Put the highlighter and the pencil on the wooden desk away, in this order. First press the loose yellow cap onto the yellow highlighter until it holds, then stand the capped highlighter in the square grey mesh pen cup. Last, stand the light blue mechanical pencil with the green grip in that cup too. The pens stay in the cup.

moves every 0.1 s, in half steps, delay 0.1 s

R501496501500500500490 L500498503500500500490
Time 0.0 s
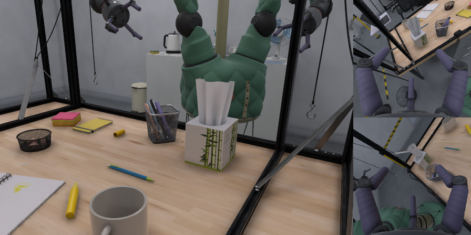C518 R465504489561534428421523444102e478415556 L595509484436540434427496568102e636420583

R502498489497500506500 L493498499497502497500
R508498469496500516482 L478502491494504492482
R508502439492498529500 L460504481490508482500
R509508412491498538488 L441508475485510475478
R502514390490496546500 L428510471484512471500
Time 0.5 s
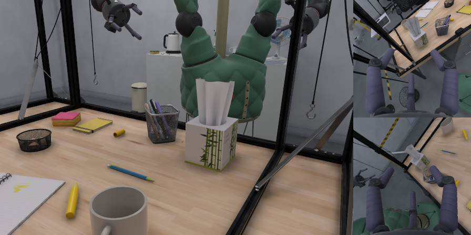C518 R466504483558537428419514443082e479415557 L591510482437541434429503570081e635420581

R498520377490496548490 L420512471482514469491
R492524369492494550500 L413512473482514467500
R487530365493494548490 L412514474482516467490
R482534362493494545500 L407514476481516465500
R479540362493494545490 L406514477482518467491
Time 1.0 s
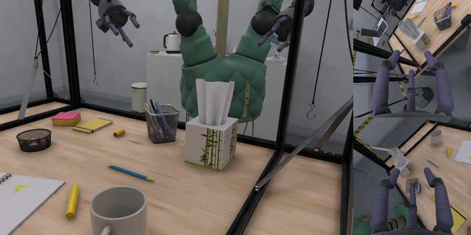C518 R465509458547550428422485439058e476417552 L575513476440547435439526575059e630423576

R477544363494492544500 L403516480482518467500
R478548366494492544491 L402516482482518467490
R476552368496492543500 L401518486481518468500
R475556369497492541490 L399518487481518468490
R473560371498490542500 L398518489483520468500
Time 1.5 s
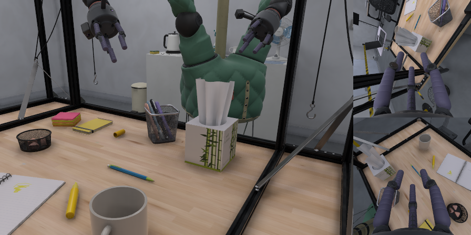C518 R461519431536560428434462435040e469425536 L555517471444553436457547577041e621429571

R474564373500490541500 L398520489483520468500
R474570376500490541500 L399520490483520468500
R474576379501490540500 L398522492483520468500
R475580383501488540500 L398522495483522468500
R477584388501486540500 L398524495483522468500
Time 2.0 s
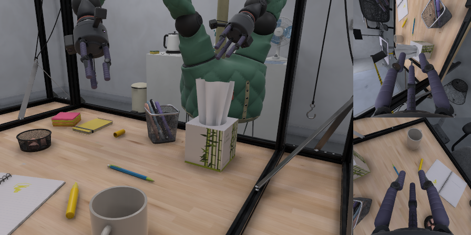C518 R456533406524568431452447430034e466439517 L535521468448558437479563575035e610439568

R478590392503486541500 L399526496483522468500
R480596396504486539500 L399528496485522469500
R483604401504486539500 L400528499486524468500
R486610407505486538500 L401530497486524468500
R488614417505486538500 L404530497486524471500e421512450
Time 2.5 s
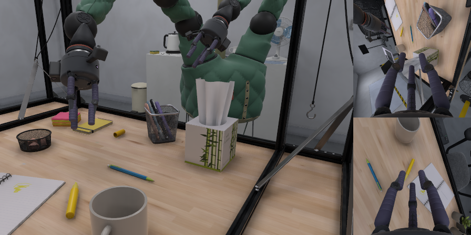C518 R452552384513575435475439425034e466459498 L515527466452563439506571570035e597447562

R492616427505486538500 L408532499486522471500e419514454
R497606442507486534500 L419528501488520475500e425510457
R499592458507488528500 L434524503491518478500e437514468
R499564475505492521500 L453516503492514485500e455512477
hold
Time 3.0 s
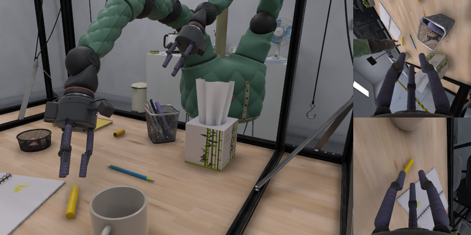C518 R451574371502580440496440420034e472484484 L498534465456568441529573562035e582449553

hold
hold
L500496503
hold
hold
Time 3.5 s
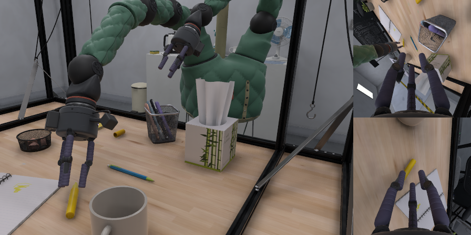C518 R451577370500580440499440420034e473490483 L496534465456568441532573560035e580450552

hold
L502496504
R502492504 L503494506
R503492506
L503494506
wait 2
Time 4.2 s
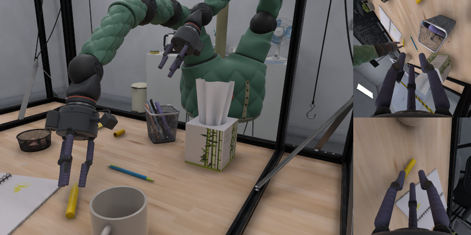C518 R451577370499580440499440420034e473489483 L496534465456568441532573560035e580449552

hold
R503510506
R503524506500502500500
R504534507
R503534506
R502522504
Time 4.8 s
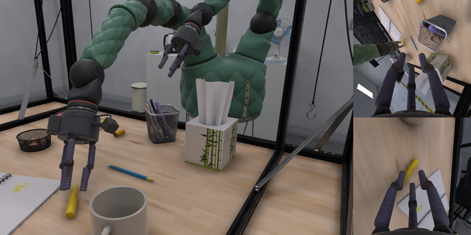C518 R451580370499580440499440420034e473491482 L496534466456568441532573560035e580449552

R502512504499500501466
R500502506
R502498507
R502496507
hold
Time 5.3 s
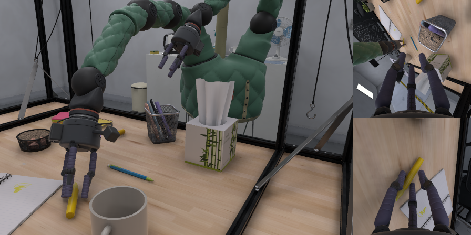C518 R451584371499580440499440420034e473494482 L496534466456568441532573560035e580449552

R502496504
R502496504
hold
hold
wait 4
Le499508499
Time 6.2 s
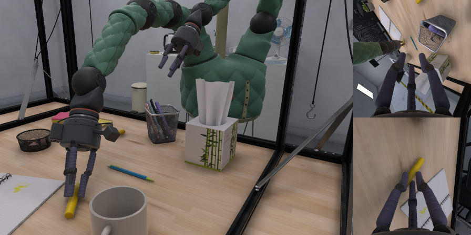C518 R451584371499580440499440420019e473493482 L496534466456568441532573560035e580449552

Le500516503
Le503524508
R502494504 L500496503
R503482506 L487504502497504494500e486524498
R504464507501500499500 L469512501495508487500e467524488
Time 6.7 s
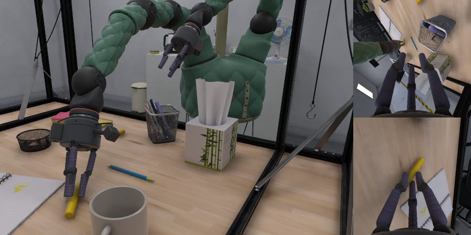C518 R451584371499580440499440420019e473493483 L496534466456568441532573560035e580452554

R513440515504500493500 L446524502494516480500
R523422525508502486500 L429534502491522475500
R537412540512504478500 L419542501489526471500
R548408554516504474500 L417548501488528466500
R557410565519504471500 L418550502488530466500
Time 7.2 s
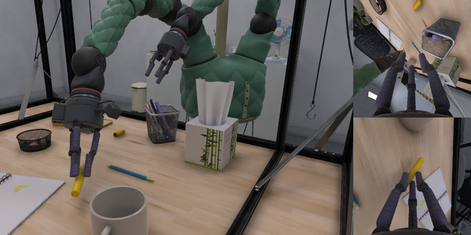C518 R455572375504582443493443418019e472482485 L484540465460571443550570551035e571456550

R563414573520504473500 L422554504488530466500e417544471
R569420579520504473500 L426556502489532468500e423556474
R572426581522504474500 L432560502489532468500e424560475
R573430586522504474500 L438562502489532468500e426562477
R572434587522504474500 L443564502491532469500e428558474
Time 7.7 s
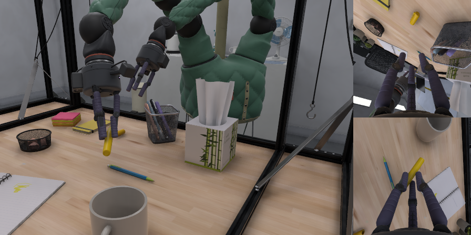C518 R467557389517587454482457412019e472462492 L468552465465576445574558534035e555464544

R575438590525506474500 L450566500492532468500e434562477
R575442590526506472500 L458570501492534468500
R572444590526506472500 L466572498492534468500
R565448586529506472500 L472574498492534471500
R553456575529506472500 L480572498493532472500
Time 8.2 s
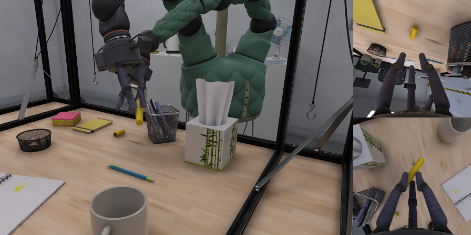C518 R481546406531589466472475407019e474447500 L459566464471581449591540512035e542475540

R539464561530506474500 L487562496495528476500
R524474542522504480500 L494542497495520485500
R513484524 L500524500
hold
R504494507503500497500
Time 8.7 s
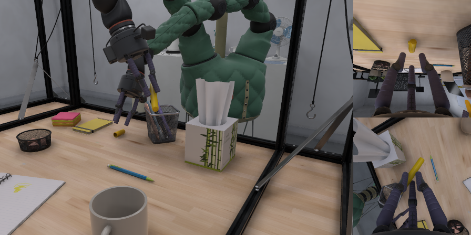C518 R486540416543588479467494406019e474442504 L456576463474583450596528497035e537484537

R502496504 L502498504
hold
hold
hold
hold
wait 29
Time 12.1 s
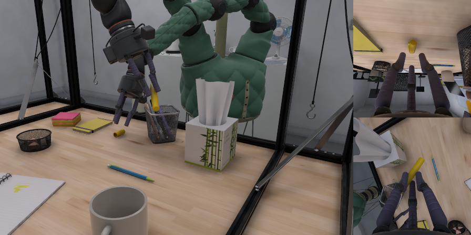C518 R487540416543588480467495406019e474443504 L456577463474583450596528497035e536484537

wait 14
L501510501500504500500
L501526501500508500500
L501536501
L501536501500504500500
L501524501
L502514504500500500465
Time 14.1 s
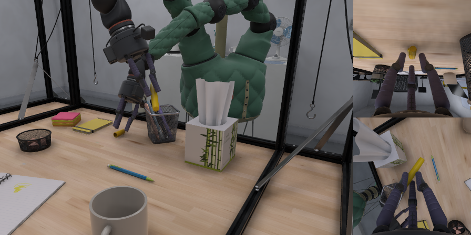C518 R487541416543588480467495406019e474443504 L456582463473583451596528494035e536487536

hold
L504500507
hold
hold
hold
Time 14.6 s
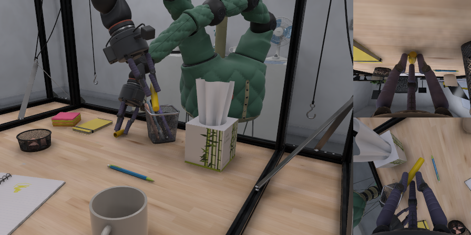C518 R487540416543588480467495406019e474443504 L457584463473583451596528494025e536489536

hold
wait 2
L502476507
L502452510
L503420511502496507500e516448509
L509400511503490514500
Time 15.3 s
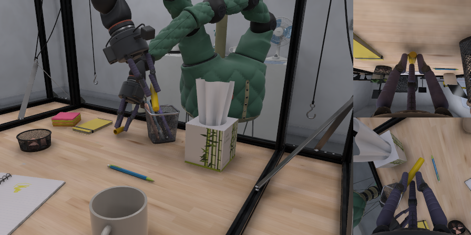C518 R487541416543588480467495406019e474443504 L457580464472583451596528494024e536486536

L516390507506482525500
L521386504509476531500
L527388498512474536500
L531392493513472539500
L536396488514472541500
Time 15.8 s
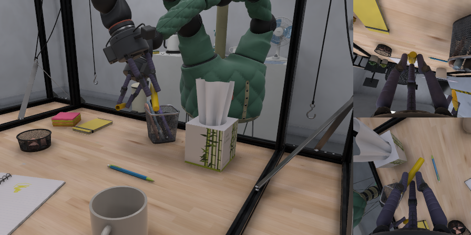C518 R487540416543588480467495406019e474443504 L460560465464579451589545508024e544471539

L541400483515472539500
L545406479515474539500e562446498
L547412476518474539500
L550420473518476539500
L549426472518476539500e552432474
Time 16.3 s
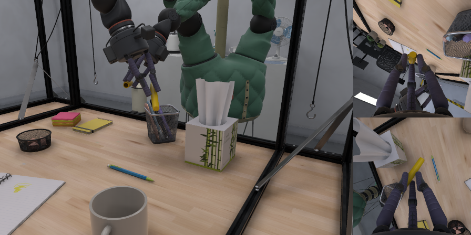C518 R487540416543588480467495406019e474443504 L468541461452573451570565529024e557458540

L543442475517480532500
L533456482512486525500
L526468486511488521500
L522472488509490517500
L522476485508490515500e512454464
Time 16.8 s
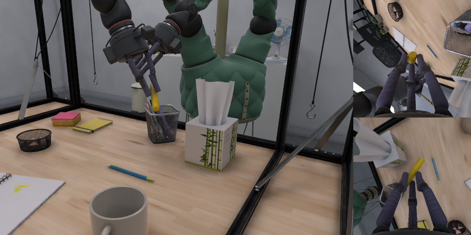C518 R487540416543588480467495406019e474443504 L475532456444567452552574543024e565446536

L519478485507492513500e503454462
L517480485507492513500e503458462
L517486491507494513500e506474470
L515488495506494514500e511484477
L517488497505494513500
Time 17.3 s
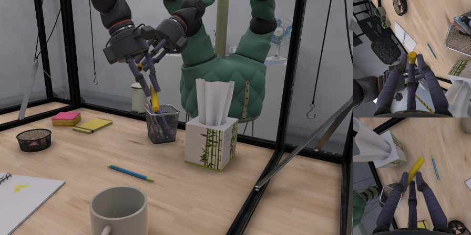C518 R487541416543588480467495406019e474443504 L478528452440565452542576550024e567438530

L515486495506494511500
L517486491509492514500
L525486482513490521500
L533484474519486529500
L539488468524484536500
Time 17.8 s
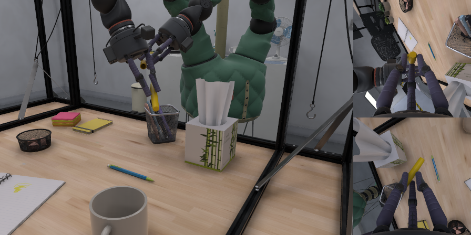C518 R487540416543588480467495406019e474443504 L482526450436561453531577556024e571436527

L537496466527484539500
L534508466528484537500
L529516464528484537500
L522524465527486536500
L517528470526488533500
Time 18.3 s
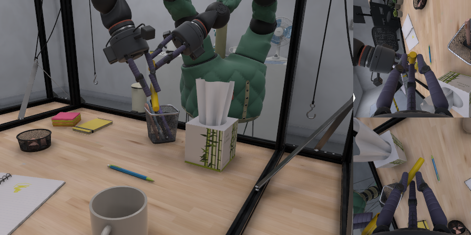C518 R487540416543588480467495406019e474443504 L488527442427552455505569572024e578439521

L511520480516492524500
L507510490
L503502500503498506500
hold
hold
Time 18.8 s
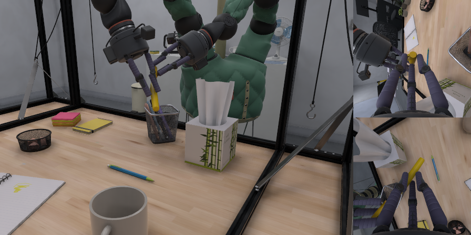C518 R487540416543588480467495406019e473443504 L490531439423546457494562578024e580445516

hold
hold
L496500499496492496500
L489504498488482492500
L487510493487480490500
L494514486491484492500
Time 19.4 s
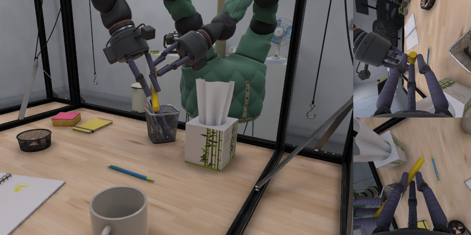C518 R487540416543588480467495406019e474443504 L489531438425547453492564577024e579445517

L504514476
L506514470
L508512469
L506510470
L506508473
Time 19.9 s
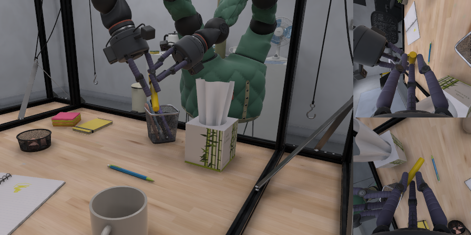C518 R487540416543588480467495406019e474443504 L489535433430547447489567574024e576448516

L508506474
L506504479
L507502481
L507502484
L507502484
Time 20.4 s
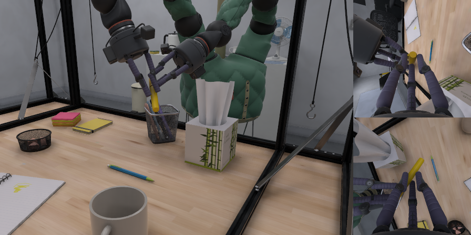C518 R487540415543588479466494406019e474443504 L489537429430547447489567574024e576452513

L505500486
hold
L505498489
hold
hold
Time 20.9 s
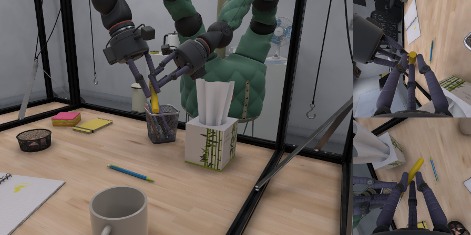C518 R487541415543588478466493406019e474443504 L489537427429547448490566574024e576453512

hold
L504498498
L503496506
L500494511
L499492516
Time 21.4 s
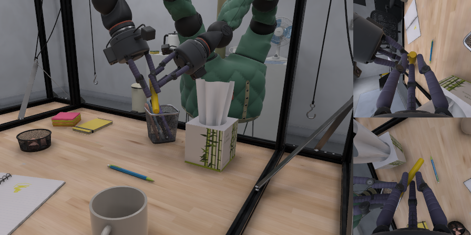C518 R487541415543588479466494406019e474443504 L490537428429547447489566574024e576452513

hold
L499494510499500499500
hold
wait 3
R503496500501500501511
hold
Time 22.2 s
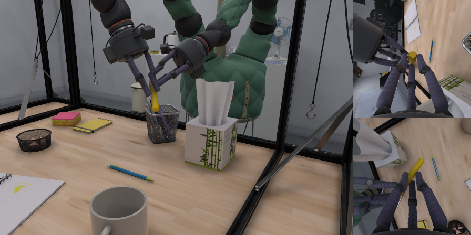C518 R487540416544588480467495406019e473443504 L489536429430548446489567574024e576451514

hold
hold
hold
hold
R499492504
R496482507
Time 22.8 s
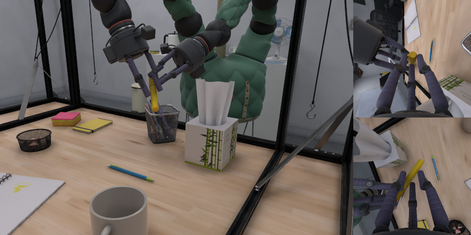C518 R487540416543588481467495406030e474443504 L489536429430548447489567574024e576451514

R490474510 L502494507503502500500
R488466510 L500490511508506497500
R485464510 L500484514514510497500
R485462510 L502482513517512494500
R483464509500504497500 L503482517520514494500
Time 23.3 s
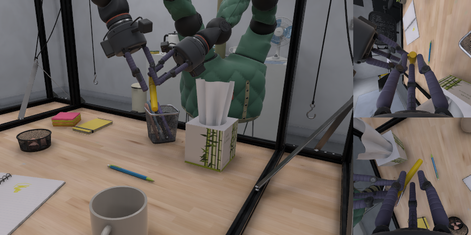C518 R485536417543588481467495406030e473441506 L489535430429550450492564576024e576450514

R482466508501510496500 L505484524521514492500
R479470508504516493500 L505482532524514492500
R473482502505522491500 L507482545527516489500
R466500495508528488500 L509480558531520488500
R460528484511534486496 L511480570536522485500
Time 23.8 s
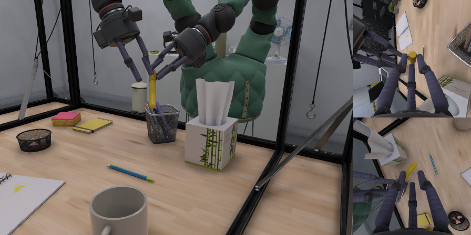C518 R481531418544587479460498408030e472439508 L489532435427559465502553585024e578448515

R454560473514538483500 L511482582538524483500
R455588466514538480500 L513484589539524482500
R456610462512538481500 L513488592539524482500
R465620461511536483500 L513490594541524483500
R473626461512534484500 L513492592541526483500
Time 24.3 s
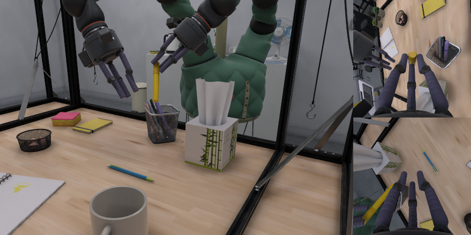C518 R472543412549584475440512421026e467451502 L490529450431572492520530593024e579444517

R483628465512534484500 L513496589539526482500
R492626468512532484500 L511500585539526482500
R501614473511530486500 L511504576539524482500
R507594481508524488500 L511510568539524482500
R510566487505518491500 L510516553538524480500
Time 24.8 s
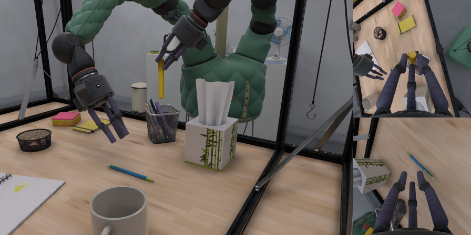C518 R468568405552580472426526438026e463473493 L492529466441577523537501593024e576445517

R508536494 L508522538538524480500
L508520524531520485500
L506512514521514489500
hold
hold
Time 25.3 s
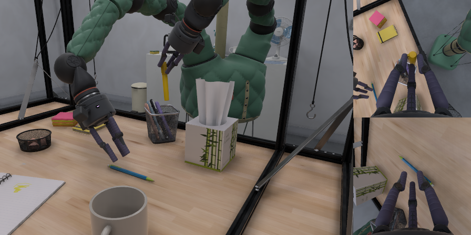C518 R469577403553579470423531444026e463480491 L494533473455575548549476584024e569458512

hold
L502498504
hold
hold
L503508500493506504500
R500498503 L504522496489510506500
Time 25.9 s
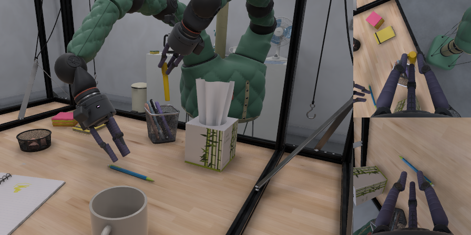C518 R469577403553579470423531444026e463480491 L494534473456575550550474583024e568460512

R500514503 L505546489487510505500
R497530503 L505568483
R497538503 L506584479
R500536503 L508590477
R500526503 L509586478
